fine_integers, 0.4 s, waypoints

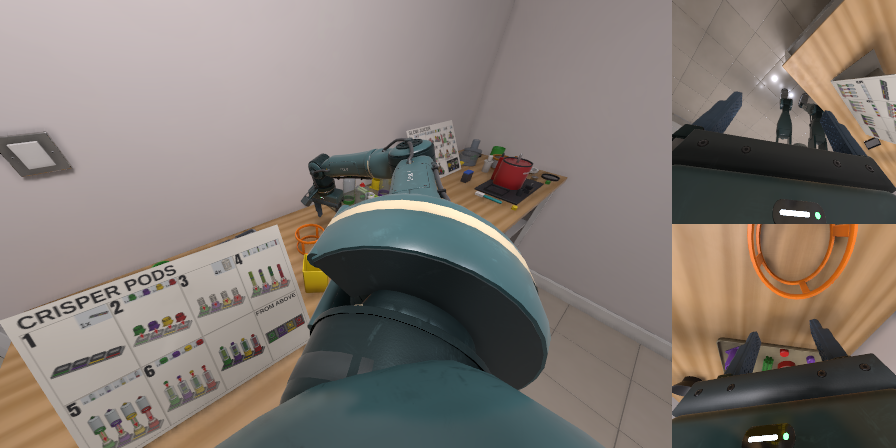R 327 -703 102, -3 -20 -98, 99 -11 -1, 69. L 473 236 385, 0 0 -100, 0 -100 0, 110. Base. Head -69 37. Camera 61 -81 569, 29 -75 -60, -93 -36 0
32668,-70327,10220,22378,20036,-2344,6931,47252,23589,38497,-31414,-4,6,11000,0,0,0,-12016,6400

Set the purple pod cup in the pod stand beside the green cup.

31991,-70801,11620,22379,20036,-2345,6931,47251,23588,38498,-31415,-4,5,11000,-1,-4,-2,-12026,6403
